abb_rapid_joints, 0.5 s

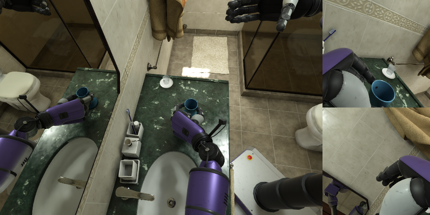R joints 24 26 -24 121 70 -41 68, 669 -4 538, -12 99 0, 99 12 -3, 168, tips 26 -18 216, 37 182 218, 7 183 219, -22 184 213, -49 181 180. L joints 7 51 -48 117 -22 -39 141, 679 256 110, 48 -70 -54, -82 -57 0, 37, tips 26 -39 217, 26 -125 219, 11 -79 109, -18 -74 98, -39 -73 89. Torso joints 700. Camera 346 611 950, 44 -23 -87, -57 -82 -7
T_ROB_R: MoveAbsJ [23.8,26.4,-24.2,120.9,69.5,-40.6,68.4], vmax, fine, tool0;
T_ROB_R: g_MoveTo 168.0;
T_ROB_R: Set_thumb [26.2,-18.5,216.2];
T_ROB_R: Set_index [36.9,182.3,218.3];
T_ROB_R: Set_middle [7.0,183.1,219.3];
T_ROB_R: Set_ring [-21.9,183.8,212.8];
T_ROB_R: Set_little [-49.1,180.7,180.0];
T_ROB_L: MoveAbsJ [7.5,51.3,-47.7,117.5,-22.5,-39.3,141.1], vmax, fine, tool0;
T_ROB_L: g_MoveTo 36.9;
T_ROB_L: Set_thumb [25.7,-38.9,217.5];
T_ROB_L: Set_index [26.3,-125.3,219.4];
T_ROB_L: Set_middle [11.4,-78.7,109.3];
T_ROB_L: Set_ring [-17.8,-74.3,98.4];
T_ROB_L: Set_little [-38.5,-73.0,89.1];
Set_torso [700.4];

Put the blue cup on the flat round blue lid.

T_ROB_R: Set_thumb [26.1,-18.5,216.2];
T_ROB_L: MoveAbsJ [7.0,51.0,-47.5,117.5,-23.0,-39.9,141.1], vmax, fine, tool0;
T_ROB_L: g_MoveTo 21.6;
T_ROB_L: Set_thumb [27.1,-54.4,214.7];
T_ROB_L: Set_index [27.5,-109.8,216.6];
T_ROB_L: Set_middle [11.5,-78.9,109.1];
T_ROB_L: Set_ring [-18.4,-75.1,98.3];
T_ROB_L: Set_little [-37.5,-72.5,89.2];
